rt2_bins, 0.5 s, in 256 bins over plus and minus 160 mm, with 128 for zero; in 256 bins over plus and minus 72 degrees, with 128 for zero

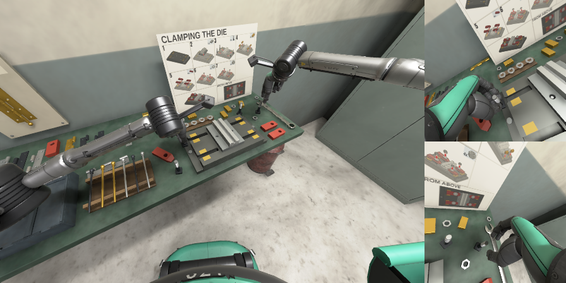R 661 -289 85, 0 0 -100, 95 -33 0, 30, tips 15 24 124, 23 69 125, 7 69 125, -10 40 66, -22 39 60. L 476 59 57, 6 -16 -99, -92 -40 1, 0, tips 15 -37 124, 24 -57 126, 6 -44 123, -10 -43 56, -22 -41 51. Base. Camera 144 -8 426, 64 -7 -76, -9 -100 1

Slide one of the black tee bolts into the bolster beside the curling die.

0 128 128 128 128 128 128 176 128 128 128 128 128 128 128 128 128 128 128 128 128 128 128 128 130 130 120 126 126 255 128 128 128 128 128 128 128 128 128 128 128 128 128 128 128 128 128 128
